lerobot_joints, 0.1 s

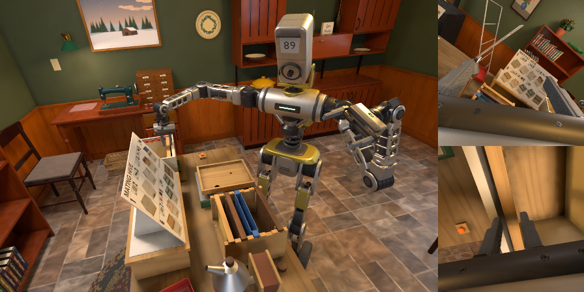R joints 86 94 -91 85 -89 85 -56, 331 -586 181, 1 0 -100, 72 -69 0, 29. L joints 31 36 30 138 -102 85 28, 395 254 488, 83 -56 -7, -49 -78 39, 110. Torso joints 467. Base. Camera 1110 313 826, -70 -49 -51, -55 83 -5
{"right_j1.pos": 86.0, "right_j2.pos": 93.8, "right_j3.pos": -90.7, "right_j4.pos": 84.5, "right_j5.pos": -89.1, "right_j6.pos": 85.1, "right_j7.pos": -55.6, "right_grip.pos": 26, "left_j1.pos": 31.0, "left_j2.pos": 35.7, "left_j3.pos": 30.2, "left_j4.pos": 138.4, "left_j5.pos": -101.7, "left_j6.pos": 84.9, "left_j7.pos": 28.4, "left_grip.pos": 100, "t1.pos": 466.6, "forward.pos": 0.0, "left.pos": 0.0, "turn_left.pos": 0.0}

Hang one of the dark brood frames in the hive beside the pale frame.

{"right_j1.pos": 86.0, "right_j2.pos": 93.8, "right_j3.pos": -90.7, "right_j4.pos": 84.5, "right_j5.pos": -89.1, "right_j6.pos": 85.1, "right_j7.pos": -55.6, "right_grip.pos": 21, "left_j1.pos": 31.0, "left_j2.pos": 35.7, "left_j3.pos": 30.2, "left_j4.pos": 138.4, "left_j5.pos": -101.7, "left_j6.pos": 85.0, "left_j7.pos": 28.4, "left_grip.pos": 100, "t1.pos": 466.6, "forward.pos": 0.0, "left.pos": 0.0, "turn_left.pos": 0.0}
